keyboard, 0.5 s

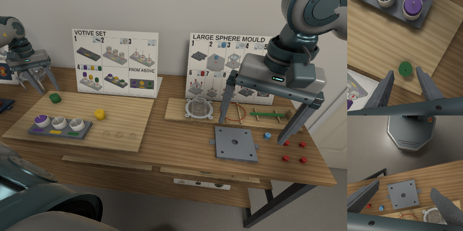R 187 310 259, 0 100 0, -88 0 47, 128. L -567 461 611, 1 100 -1, -90 1 -45, 55. Base. Camera 1406, 0 72 69, 100 0 0

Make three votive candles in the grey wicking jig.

-
